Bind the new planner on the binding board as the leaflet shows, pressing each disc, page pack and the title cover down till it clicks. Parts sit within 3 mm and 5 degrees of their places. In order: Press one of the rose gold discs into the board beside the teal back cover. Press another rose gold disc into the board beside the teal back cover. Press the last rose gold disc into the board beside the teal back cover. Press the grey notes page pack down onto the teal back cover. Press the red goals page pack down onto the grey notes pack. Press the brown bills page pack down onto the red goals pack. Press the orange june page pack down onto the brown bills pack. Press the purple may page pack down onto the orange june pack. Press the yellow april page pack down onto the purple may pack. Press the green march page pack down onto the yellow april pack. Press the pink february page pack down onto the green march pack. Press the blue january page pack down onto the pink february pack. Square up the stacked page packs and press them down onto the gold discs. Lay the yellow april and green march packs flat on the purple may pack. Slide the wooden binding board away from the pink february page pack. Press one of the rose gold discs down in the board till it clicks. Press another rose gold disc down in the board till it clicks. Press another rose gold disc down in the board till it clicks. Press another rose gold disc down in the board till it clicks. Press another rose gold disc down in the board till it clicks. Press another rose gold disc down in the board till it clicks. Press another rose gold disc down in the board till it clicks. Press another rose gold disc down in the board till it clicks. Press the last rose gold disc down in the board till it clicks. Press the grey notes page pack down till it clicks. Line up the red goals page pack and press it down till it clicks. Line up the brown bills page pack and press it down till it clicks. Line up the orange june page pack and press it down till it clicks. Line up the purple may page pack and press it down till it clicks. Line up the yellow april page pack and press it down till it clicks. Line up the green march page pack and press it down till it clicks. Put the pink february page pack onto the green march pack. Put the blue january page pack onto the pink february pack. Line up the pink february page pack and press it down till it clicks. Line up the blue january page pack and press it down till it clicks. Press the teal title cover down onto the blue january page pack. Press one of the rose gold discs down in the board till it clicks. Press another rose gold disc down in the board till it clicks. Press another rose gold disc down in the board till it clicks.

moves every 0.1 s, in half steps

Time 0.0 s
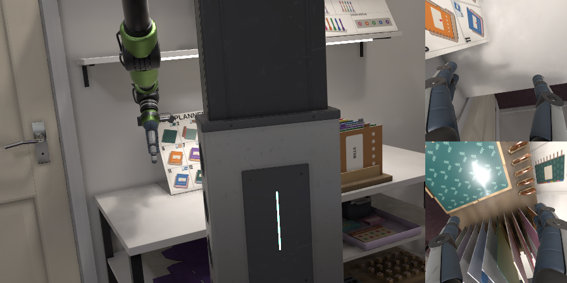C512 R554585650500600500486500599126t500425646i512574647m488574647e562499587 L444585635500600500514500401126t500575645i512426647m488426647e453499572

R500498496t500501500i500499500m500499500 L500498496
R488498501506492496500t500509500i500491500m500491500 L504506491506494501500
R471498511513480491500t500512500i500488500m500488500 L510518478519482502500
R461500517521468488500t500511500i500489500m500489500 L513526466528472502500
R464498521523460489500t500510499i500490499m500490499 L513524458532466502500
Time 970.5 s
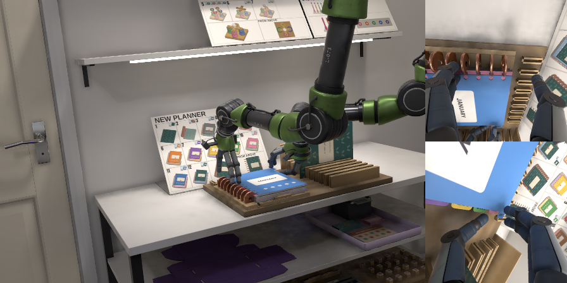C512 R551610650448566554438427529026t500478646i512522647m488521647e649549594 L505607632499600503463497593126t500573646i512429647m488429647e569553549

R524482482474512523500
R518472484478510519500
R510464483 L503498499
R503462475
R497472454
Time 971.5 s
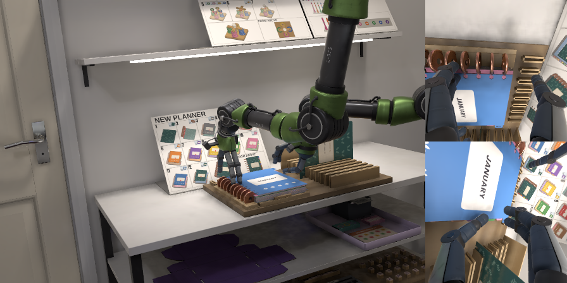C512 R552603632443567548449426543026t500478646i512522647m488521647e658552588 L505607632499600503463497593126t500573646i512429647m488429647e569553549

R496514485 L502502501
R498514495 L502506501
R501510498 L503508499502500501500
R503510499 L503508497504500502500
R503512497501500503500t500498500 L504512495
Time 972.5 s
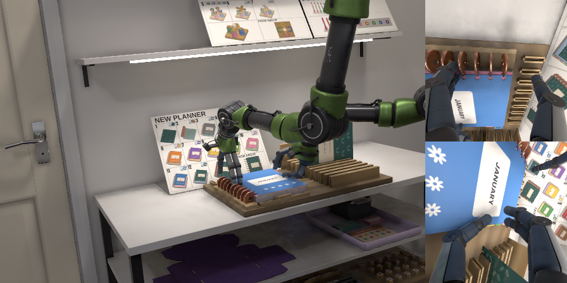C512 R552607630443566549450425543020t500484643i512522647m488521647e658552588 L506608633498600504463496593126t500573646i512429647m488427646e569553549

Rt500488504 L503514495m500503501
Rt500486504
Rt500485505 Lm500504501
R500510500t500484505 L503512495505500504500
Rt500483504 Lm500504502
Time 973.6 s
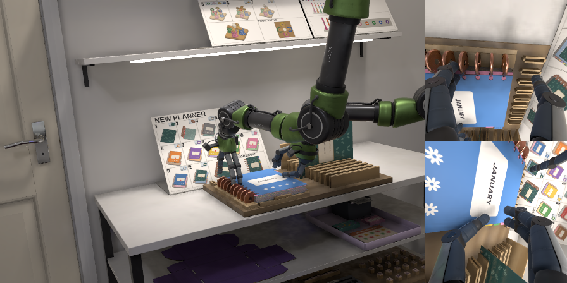C512 R551605630443566549450425543025t500479645i512522647m488521647e658552588 L506608632498600503463497593126t500573646i512429647m488428647e569553549

R500496500t500480503 L501496498502500501500
R503492499 L501492498502500501500
R507488499 L501490498
R516486499498500499500 L499488497
R522486504t500490501 L495488496m500498499
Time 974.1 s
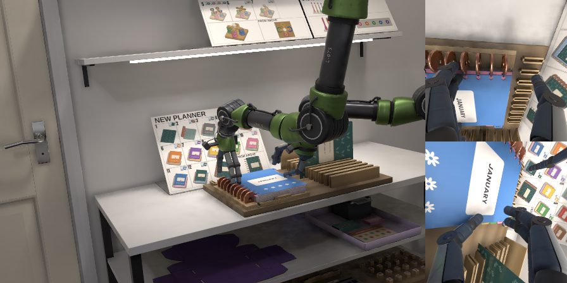C512 R552603630443567548449425543037t500467648i512522647m488521647e657552588 L505607632498600503463496593125t500573646i512429647m488433648e569554549

R521492521505498494500t500495500 L494488495m500497499
R514498542514494489500t500500499 L494488495m500496499
R505504562520490485500t500504499 L495492496m500498499
R501506573524490482500t500509499
R496512571524490482500t500511499
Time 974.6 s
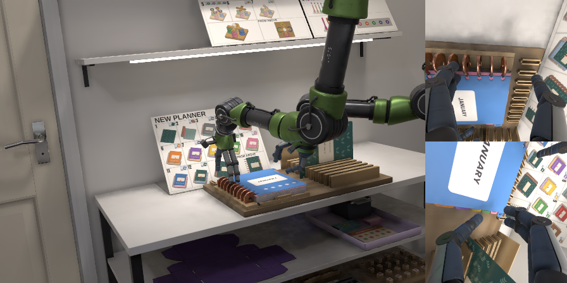C512 R554603641447566553440427532034t500470647i512522647m488521647e656552590 L504605632498600503463496593126t500573646i512429647m488429647e569553549

R493520563521490483500t500510499
R487528553517492486500t500506499
R484532543514494489500
R484530530
R487524518
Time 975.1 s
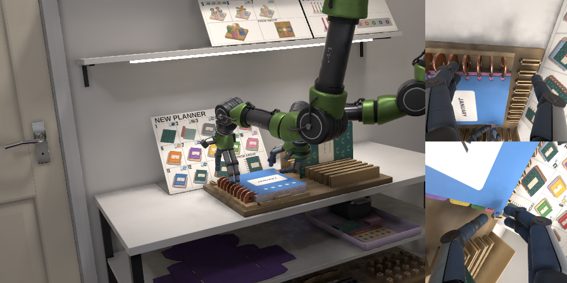C512 R550609651450565557432429521027t500477646i512522647m488521647e648548594 L504606632498600503463496593126t500573646i512429647m488429647e569553549

R493514510
hold
hold
hold
R495498497
R487498499
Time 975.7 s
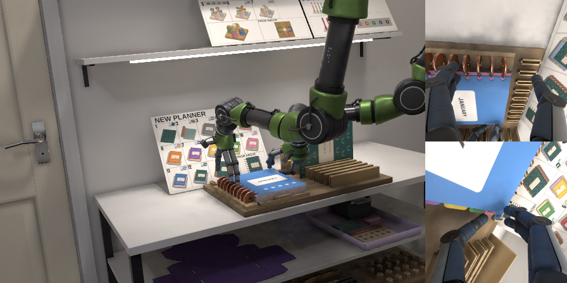C512 R549610652450565557432429521027t500477646i512522647m488521647e646547595 L504606632498600503463496593126t500573646i512429647m488429647e569553549

R484498497
R486498496
hold
R497494497
R499492497
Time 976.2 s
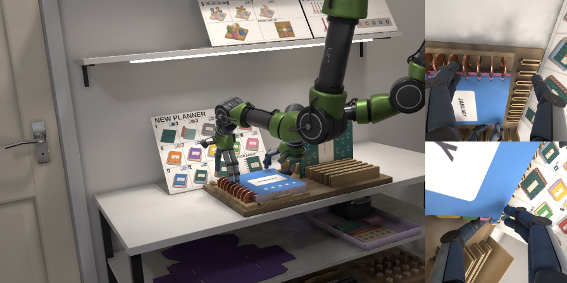C512 R547610652450565557432429521027t500477646i512522647m488521647e643546595 L504606632498600503463496593126t500573646i512429647m488429647e569553549

R499490497
R501490498
R503490499
hold
hold
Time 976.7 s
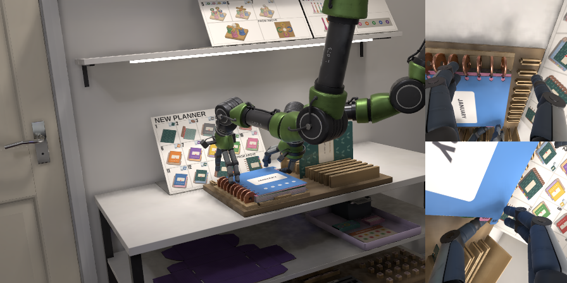C512 R546609652450565557432429521027t500477646i512522647m488521647e643546595 L504606632498600503463496593126t500573646i512429647m488429647e569553549

Rt500501500
hold
Rt500502499
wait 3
R503500499
R503502499
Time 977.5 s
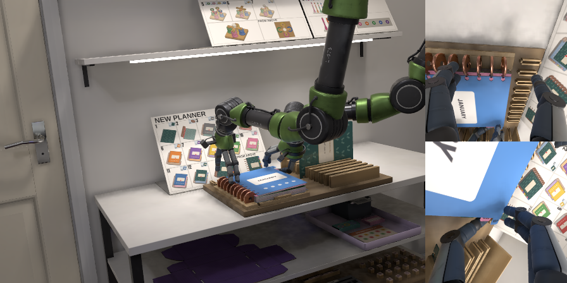C512 R546609652450565557432429521026t500478645i512522647m488521647e643546595 L504606632498600503463496593126t500573646i512429647m488429647e569553549

R503504499
R501506498
R503506499
R503506499
R506504501t500500501
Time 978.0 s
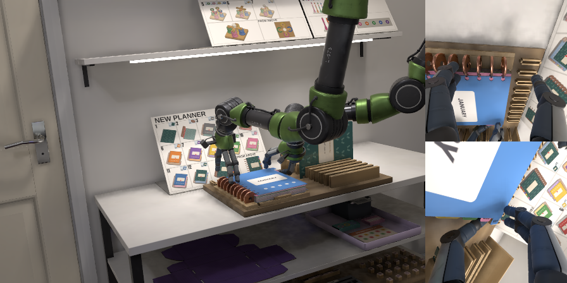C512 R546610652450565557432429521026t500478645i512522647m488521647e643546595 L504606632498600503463496593126t500573646i512429647m488429647e569553549

R509502500
R517500501
R524498500
hold
hold
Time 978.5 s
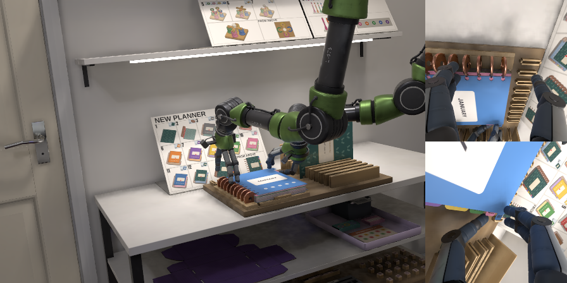C512 R549610652450565557432429521026t500478646i512522647m488521647e646547594 L504606632498600503463496593126t500573646i512429647m488429647e569553549

R504498500
R503498499503500499500
hold
hold
hold
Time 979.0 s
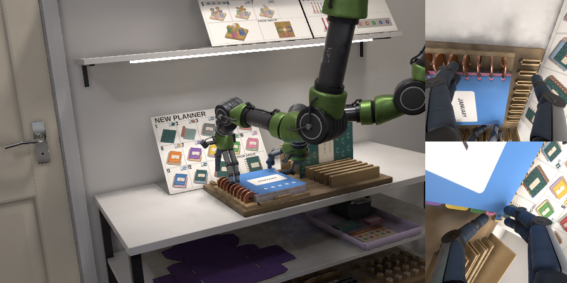C512 R549610652450565558432429520026t500478646i512522647m488521647e646547594 L504606632498600503463496593126t500573646i512429647m488429647e569553549

R510496493490504507500 L509504504
R517496488482508516500 L516510508498502499500
R523496484472512522500
R528494482469514525500 L512504503
R524484482472512522500
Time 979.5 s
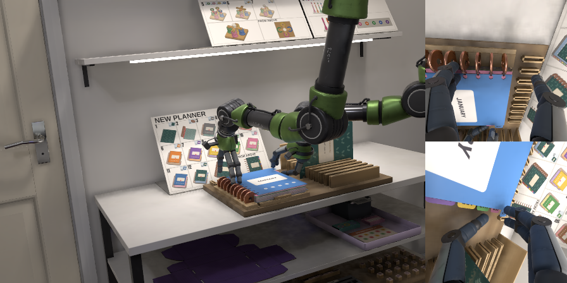C512 R553610649446567551443426536026t500478646i512522647m488521647e651550594 L505607633499600503464497593126t500573646i512429647m488429647e569553549

R520472485478510519500
R510464483
R504460478
R495470458497500501500
R492482437
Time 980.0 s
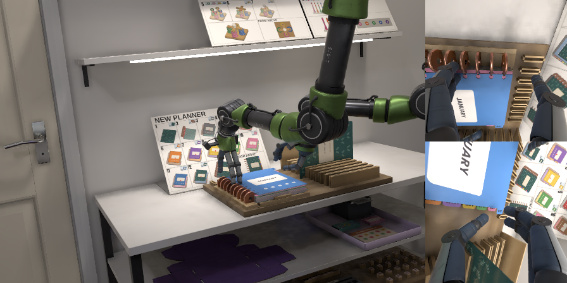C512 R554603644443567548449426544026t500478646i512522647m488521647e657552592 L506607633499600503464497593126t500573646i512429647m488429647e569553549

R489492422
R490496421
R490504440
R493510464
R496514485 L503500499
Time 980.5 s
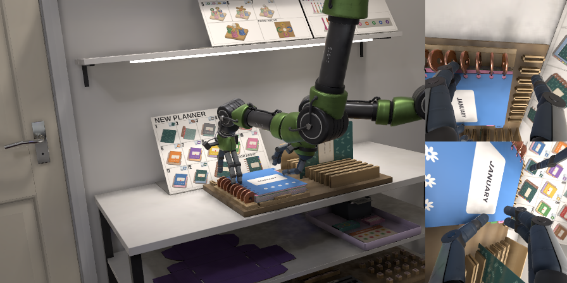C512 R551604631443567548449426544026t500478646i512522647m488521647e657552588 L506607632499600503464497593126t500573646i512429647m488429647e569553549

R501512494 L502504501502500501500
R502512496 L503508499
R503510497502500501500 L503510497504500502500
R503512497t500498500 L502512496504500502500
R503514499501500503500 L503518495504500502500
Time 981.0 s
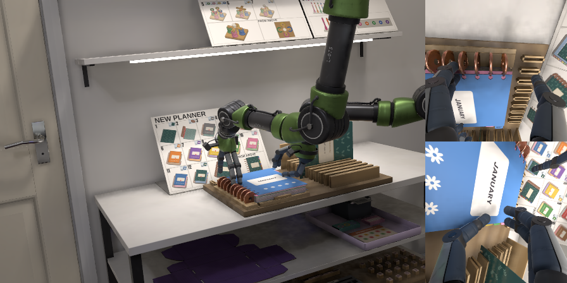C512 R551606630443567548449425543022t500482645i512522647m488521647e657552588 L506608633498600504464495593126t500573646i512429647m488428646e569553549

R503516499501500503500t500495501 L503518495504500502500
R502516501t500493501
Rt500491502 L504516495
Rt500489503
Rt500487504
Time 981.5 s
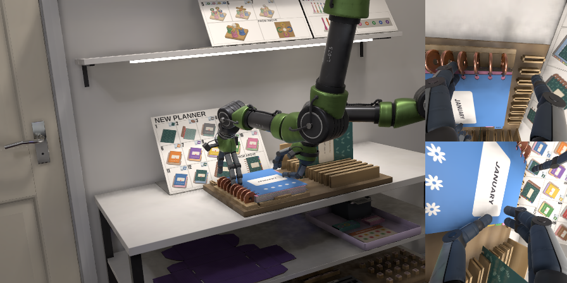C512 R552607630442566548450425543019t500485643i512522647m488521647e658552588 L506608633499600504464496593126t500573646i512428647m488428646e569553549

Rt500486504
Rt500484504
Rt500483505 Lm500502502
Rt500482505
Rt500481505 Lm500503502
Rt500481504
R500512500t500480504
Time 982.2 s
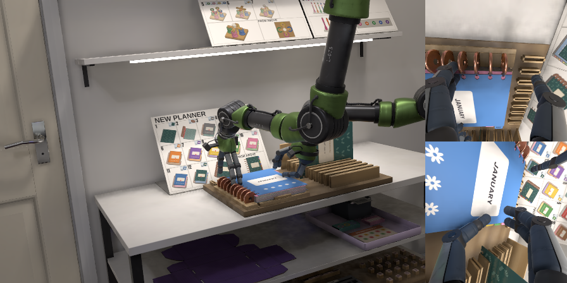C512 R551606630442566548450425543022t500482644i512522647m488521647e658552588 L506608633499600503464496593126t500573646i512428647m488428647e569553549

R500508500t500479504 L503510495504500502500
R500502500499500497500t500479504 L503504495502500501500m500503501
R500498500t500479504 L502500496
R502496501t500480504 L501496498502500501500
R504492500498500499500t500481503 L501492498
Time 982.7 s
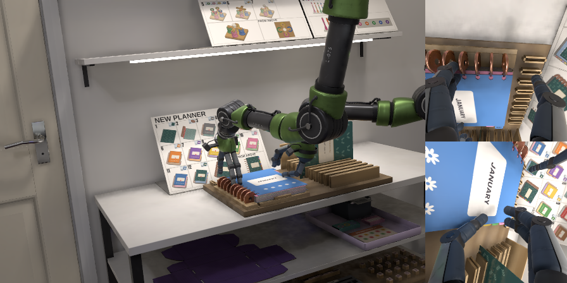C512 R551605631443566548450425543028t500476646i512522647m488521647e657552588 L506608633499600502464498593126t500573646i512428647m488429647e569553549

R507488499 L501488498
R516486499t500486501 L499486497m500501500
R523486502501500498500t500490501 L497488497m500499499
R521492521505498494500t500495500 L494488495m500498499
R514498542514494489500t500500499 L494490495
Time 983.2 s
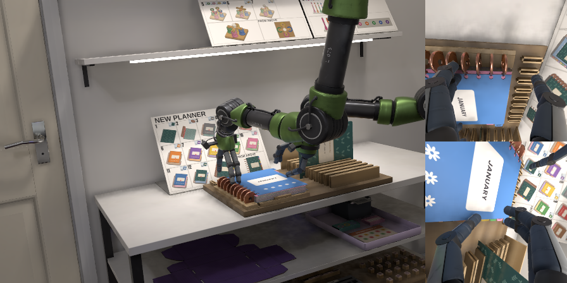C512 R553602631443567548449426543040t500464648i512522647m488521647e659553588 L505606632499600503464497593126t500573646i512428647m488430647e569553549

R505504562521490483500t500504499 L495492496
R502506572524490480500t500509499
R497512569524490482500t500511499
R493522563521490483500t500510499
R487530551517492486500t500506499
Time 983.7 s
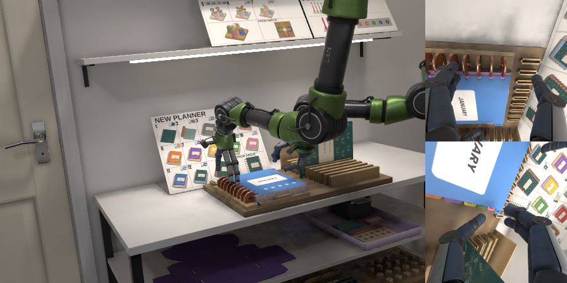C512 R553604645448566554437428527029t500475647i512522647m488521647e653550591 L504606632499600503464497593126t500573646i512428647m488429647e569553549

R485532542514494489500t500503499
R485528528
R487522518
R493512510
R498506504
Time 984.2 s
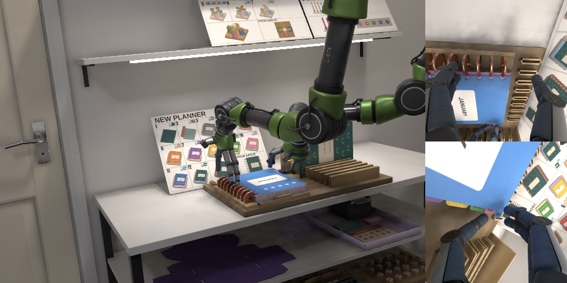C512 R550610652450565557432429521026t500478646i512522647m488521647e646548594 L504606632499600503464497593126t500573646i512428647m488429647e569553549

hold
hold
hold
R494500499
R486500496
R485500495
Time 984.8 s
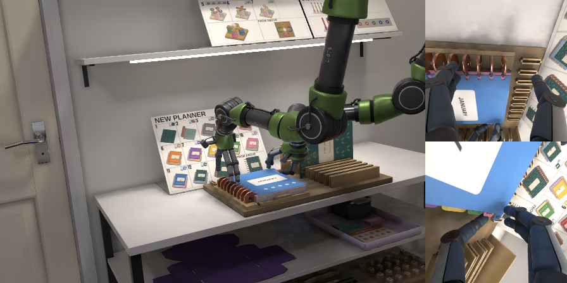C512 R548610652450565557432429521026t500478646i512522647m488521647e645547595 L504606632499600503464497593126t500573646i512428647m488429647e569553549

R487498494
R493498497
R495496496
R499494497
R501492498
